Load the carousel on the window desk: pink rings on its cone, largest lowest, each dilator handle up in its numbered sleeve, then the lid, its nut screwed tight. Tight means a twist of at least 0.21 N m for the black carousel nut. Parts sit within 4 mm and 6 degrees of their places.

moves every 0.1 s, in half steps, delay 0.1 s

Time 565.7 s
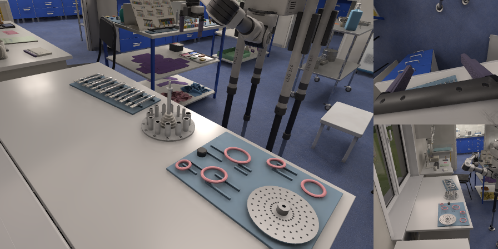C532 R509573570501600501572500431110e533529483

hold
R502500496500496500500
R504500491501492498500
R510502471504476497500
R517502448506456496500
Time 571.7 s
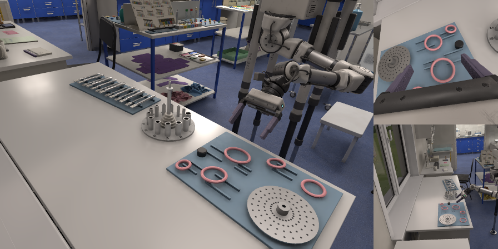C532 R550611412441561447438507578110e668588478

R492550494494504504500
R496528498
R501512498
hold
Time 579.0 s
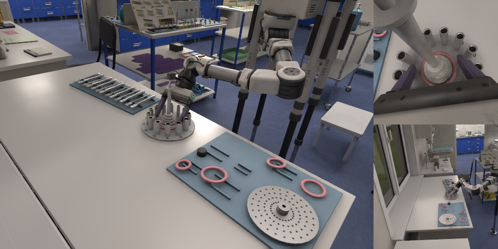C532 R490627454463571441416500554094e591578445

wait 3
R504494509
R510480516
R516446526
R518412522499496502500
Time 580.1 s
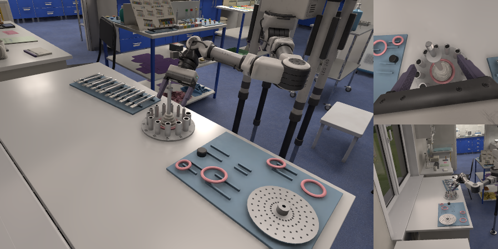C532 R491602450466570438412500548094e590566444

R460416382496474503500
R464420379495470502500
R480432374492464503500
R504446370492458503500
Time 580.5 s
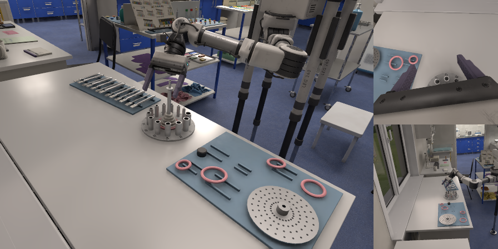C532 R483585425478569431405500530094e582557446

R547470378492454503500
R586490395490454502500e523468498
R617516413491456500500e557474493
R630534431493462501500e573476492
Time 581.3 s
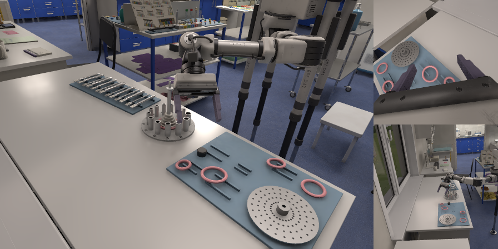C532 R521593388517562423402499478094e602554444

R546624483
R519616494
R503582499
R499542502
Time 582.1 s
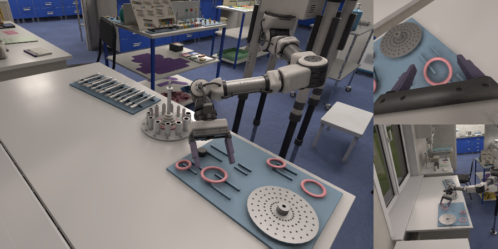C532 R529621385520561423403500474094e605566444

R500502500500504500493
R500508500500508500500
R503520499498516499500
R504532497498520499500
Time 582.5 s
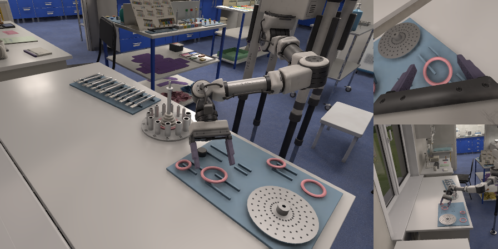C532 R529623385516561422402500480087e607567444

R503538499500518500500
R503536499500512500500
R500526500500506500500
R500514500
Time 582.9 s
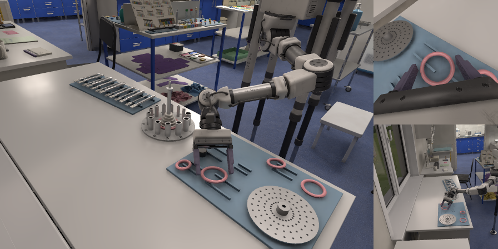C532 R529630385508561421401500490087e611570444

hold
hold
hold
R500500500500500500488
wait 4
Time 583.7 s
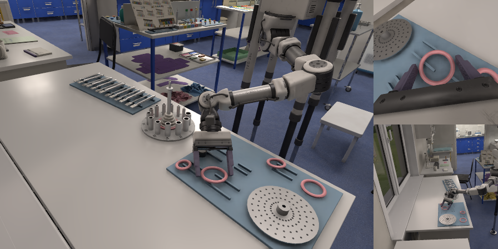C532 R529631385508561421401500490080e611570444

hold
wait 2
R500486500
R500466500
R500428500
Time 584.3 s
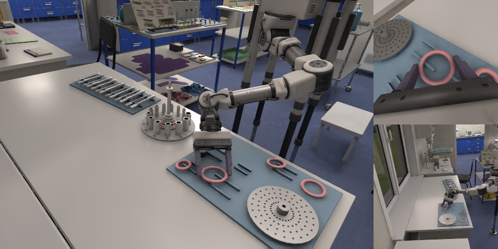C532 R529629385508561421401500490078e611568444

R499396502
R492376516
R481378533503502499500e496428503
R464400563503504499500e481440502
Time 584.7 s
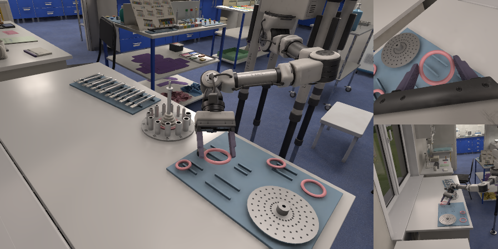C532 R528607387508561421401500490078e613556444

R450428587503506499500
R440452602504510500500
R437464605506512501500
R438470607508514502500
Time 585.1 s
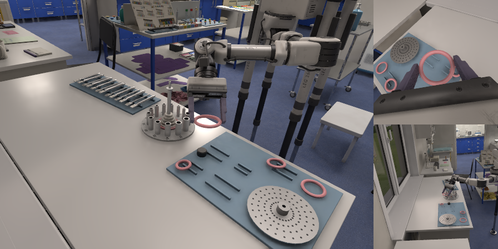C532 R518592406503563422400500496078e605549444

R435472608511516501500e450456506
R435472608511518501500e445448511
R437470609509516500500
R437474609508514502500e434458516
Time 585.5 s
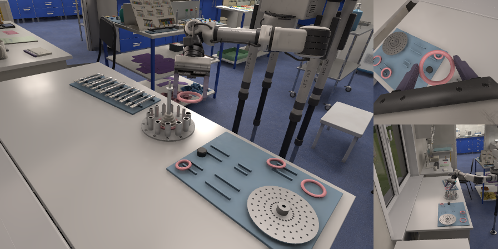C532 R505586429494568427400499508078e594542446

R438476606506512501500e428452522
R447482592504508500500e434466521
R456492574503506499500e441490515
R473502545
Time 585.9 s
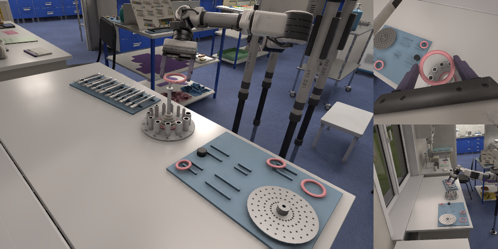C532 R494582450488570430401499515078e580535450

R488508521
R497508505502500501500
hold
hold
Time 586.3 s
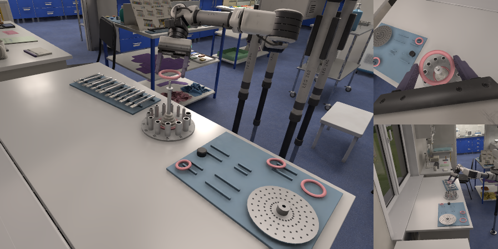C532 R491583454488571431401499516078e577536451

hold
R501510498
R501526498
R501560498
R498592499
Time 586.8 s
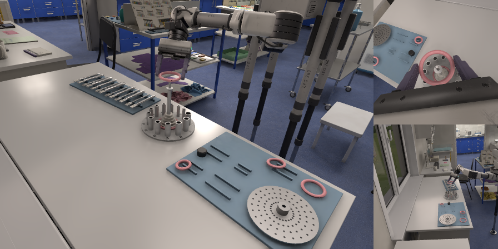C532 R491586454488571431401498516078e577538450

R498618499
R497626501
R500622500
R500612500
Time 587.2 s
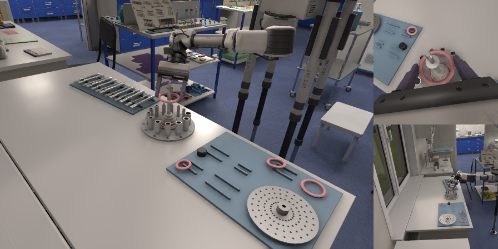C532 R491611454488571431401499516078e573551448

R500588500
R499562502
R500534500
R500516500
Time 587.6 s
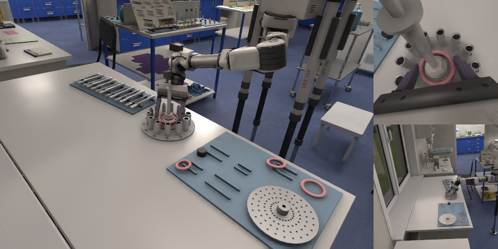C532 R491628454488571431401499516079e571559448

hold
hold
hold
R500506500498502499510
R500506500498502499506
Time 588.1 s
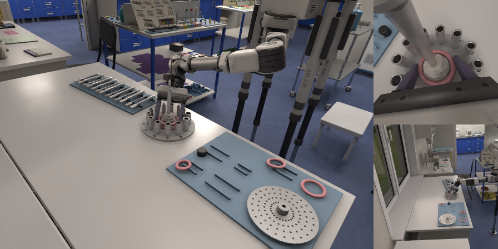C532 R491628454488571431401498515078e571559448

R500506500501500498500
hold
hold
R501504503499502497500
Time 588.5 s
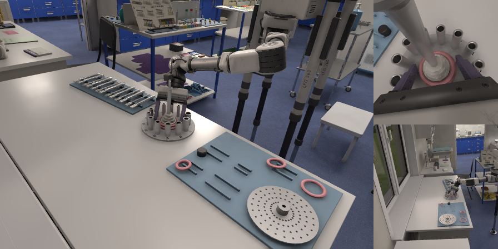C532 R491629454488571431401497515085e571559448

hold
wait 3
R502496510
R502486519
R505464536
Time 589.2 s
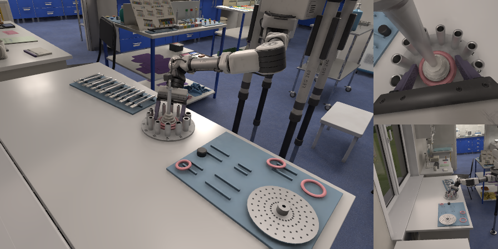C532 R491628454488571431401498515084e571559448

R505442545e487446509
R504420538e489420513
R504404520e504422511
R503394508
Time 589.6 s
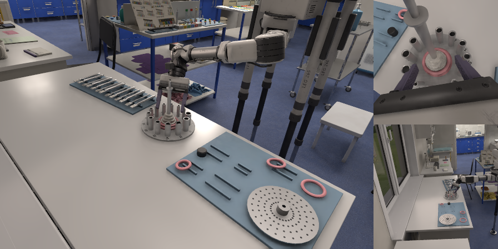C532 R492615461488571431401498516084e570546451

R504390500
R511384492
R524386483
R550398462
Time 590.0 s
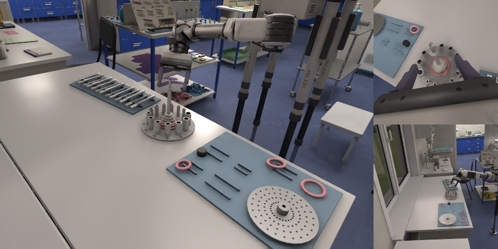C532 R494591461488571431401498516084e577534451

R576416442500502500500
R594444428500504500500e633490488
R601472423499504497500e640514489
R602490421499506497500e641524499
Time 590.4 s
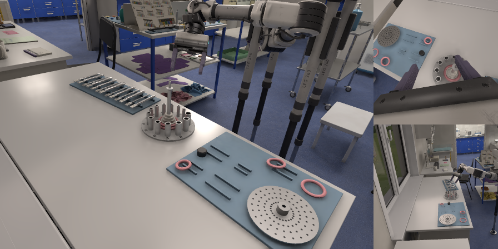C532 R510576448486571431402498518084e603531449

R602496421498508499500
R602496421500510500500
R602498421500510500500
R602498421500510500500
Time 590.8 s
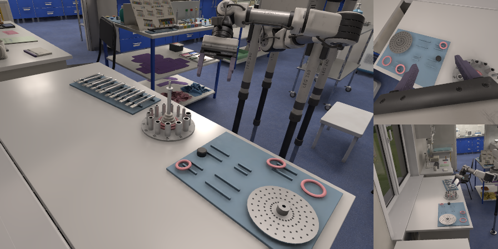C532 R531575431482571432403499525084e634537454

R604498422499512497500
R604496422499512497500
R603496424500512500500
R601498423500512500500
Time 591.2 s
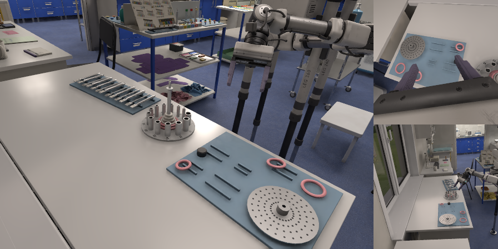C532 R553574415477571433406500533084e658546466

R601500423500512500500
R603506424501510498500
R603518424500508500500
R597544426498506499500
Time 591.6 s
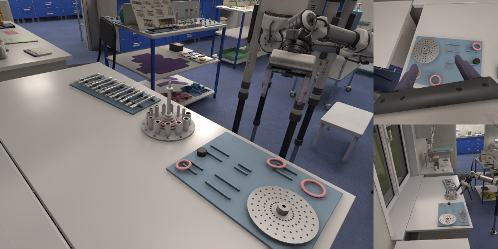C532 R574574398471571436408499540084e670555477

R594570428498506499500
R588588435
R580600442500502500500
R558616455
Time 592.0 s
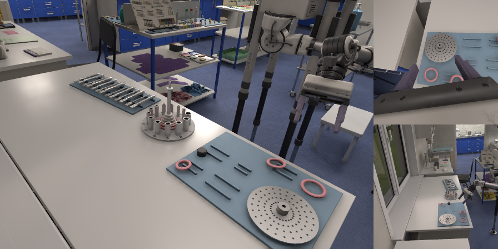C532 R593590383469571436410500544084e675568483

R537628471e500566513
R517624488e496562512
R506606496e495554511
R500570500
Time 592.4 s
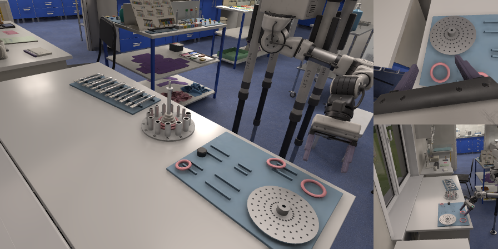C532 R600615378469571436410500544084e675581486

R500536500
R502514501
hold
hold
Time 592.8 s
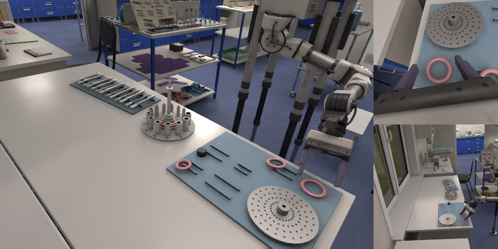C532 R600622378469570436410500544084e675584486

hold
R498502499501500498493
R498508499
R500520500
R502532501
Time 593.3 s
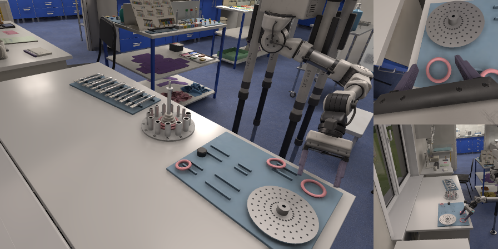C532 R599624378469571437410500544084e674585486

R500536500
R500534500
R500526500
R500516500
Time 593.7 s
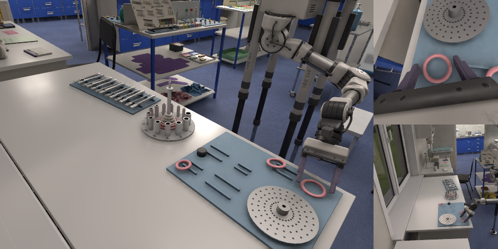C532 R599631378469571437410500544077e673589487

hold
hold
R500508500501500498488
hold
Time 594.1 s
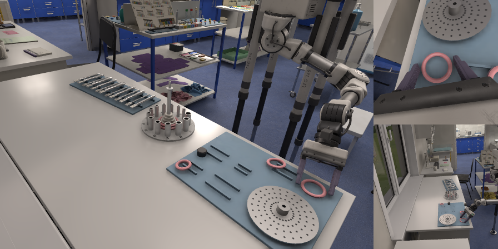C532 R599631378469570436410500544077e673589487

hold
hold
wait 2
R505506498502500496495
hold
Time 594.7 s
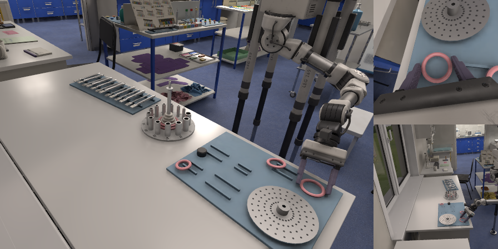C532 R599631378468570436410500544069e673589487

hold
hold
R504492497
R503474499
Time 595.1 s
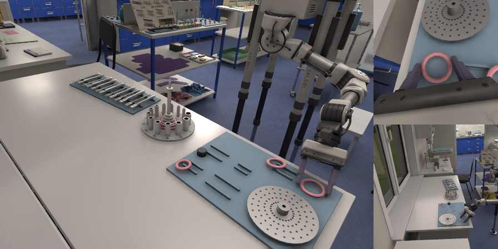C532 R600631378469571437410500544069e674588487

R498432499
R496396503
R484376510
R467380522
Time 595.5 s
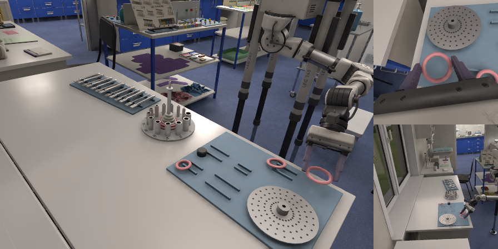C532 R598612379470571437410501544069e675578484

R440406539
R417436555
R401460565499500502500e483472471
R396472569e477474466
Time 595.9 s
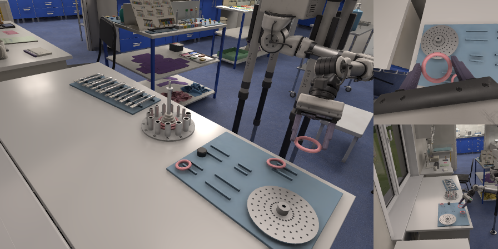C532 R583596390469571437410500544069e673569480

R395478571
R395480571
R394482570500502500500
R394482570
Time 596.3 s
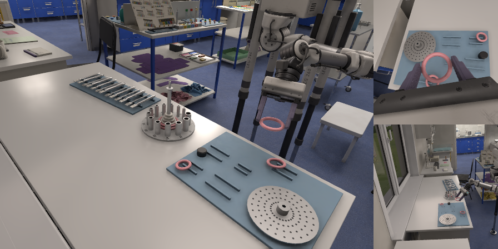C532 R561592405469571437410500545069e664565469

R394482570
R395482571e418466437
R395480571500502500500
R395480571
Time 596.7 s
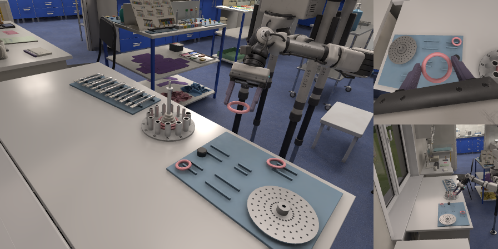C532 R539588420469571437411501545069e647559456

R393480572499502502500
R394482570499502502500
R395482571
R395482571
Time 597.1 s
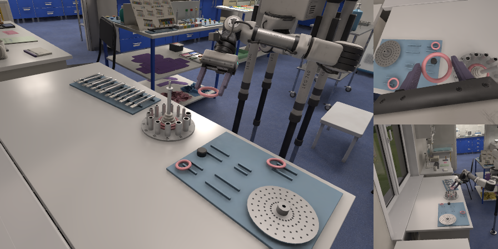C532 R517584435468571437411500546069e622553447

R395482573
R398486570
R412492561
R429500549
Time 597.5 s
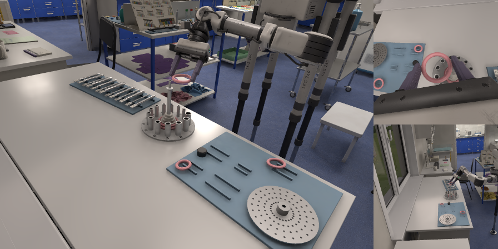C532 R497581450468571437411501546069e595548445

R456506530501502503500
R480510513
R495508502
hold
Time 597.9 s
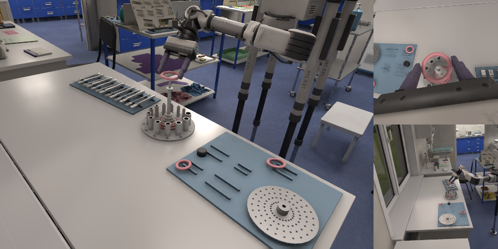C532 R491583454467571438411499546069e588548446

R500502500
hold
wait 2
R500508500
R501524498
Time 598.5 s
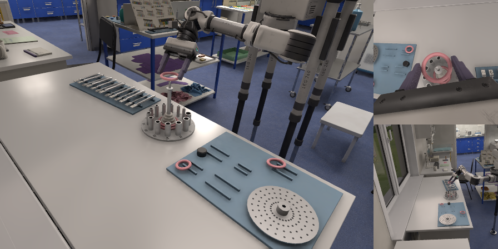C532 R491584454467571438411499547069e588548446

R501556498
R499586497
R498610499
R500620500
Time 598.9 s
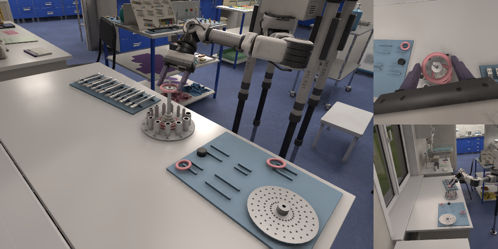C532 R490600454467571438411499546069e588556445

R502618501
R500608500500500500500
R500582500
R499556502
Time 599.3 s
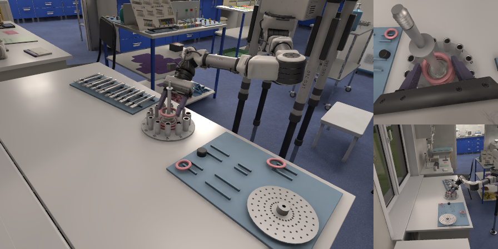C532 R491622454467571438411500546069e587568445

R502530501
R500514500
hold
R500504500
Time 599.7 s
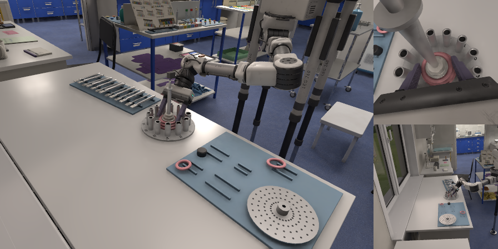C532 R491626454467571438411499546069e587570445

hold
hold
R500504500501500498510
R500504500501500498505
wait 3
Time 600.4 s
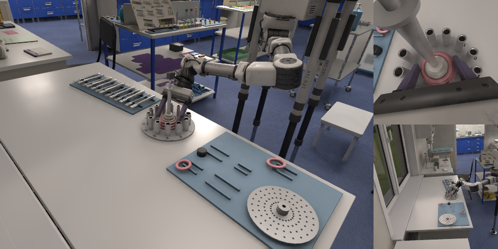C532 R491626454467571438411500547074e587570445

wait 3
R504494506
R507484513
R513462527
R518442536
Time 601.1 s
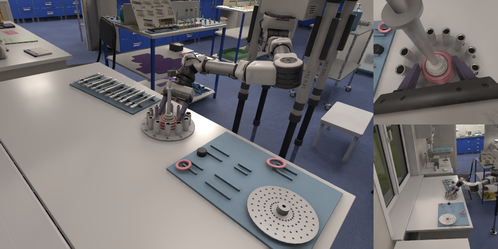C532 R492623457467571438411500546074e587568445

R514420529e498458499
R508406515
R502394505
R504390500e510424503
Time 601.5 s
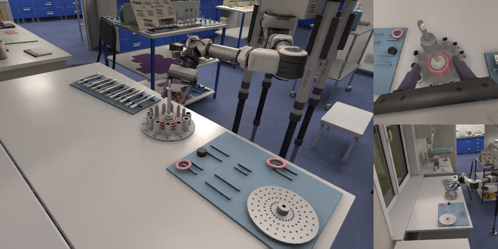C532 R494604461467571438411500547074e587559444

R517390488e528406507
R537398476e555424505
R566426457
R588456439497502501500
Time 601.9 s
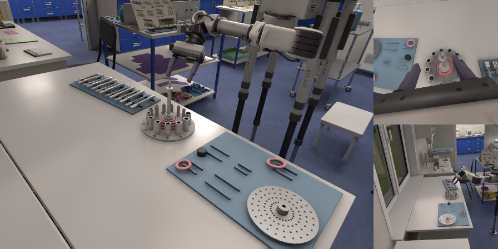C532 R502583456467571438411500547074e598544445

R603480428497504501500
R605492427497504501500
R608498426497504501500
R608498426496504500500
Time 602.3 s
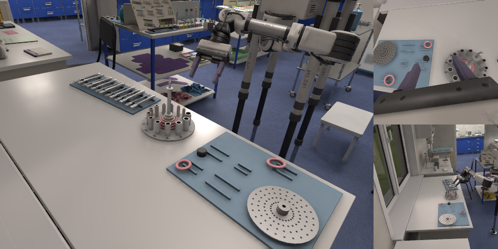C532 R523581441464569437413500549074e630548449

R608498426495506502500
R607498428496506503500
R609500429496506503500
R607502428497504501500e601536584
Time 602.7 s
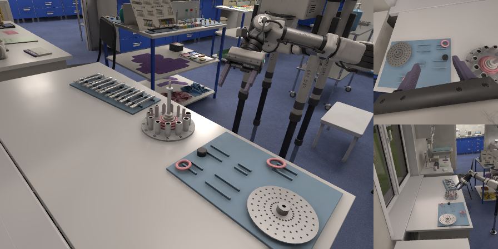C532 R546580425460567437415500553074e658558464

R607516428497504501500e588540584
R607532428497504501500
R603558433e555574574
R593586439500502500500e537588565
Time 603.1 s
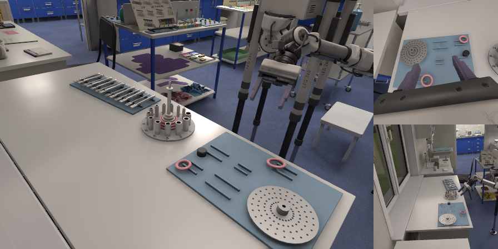C532 R568586410458565437417500555074e674569481

R571610452e522588555
R550622467e512580548
R527624482498500499500e503574539
R511614492e496566530
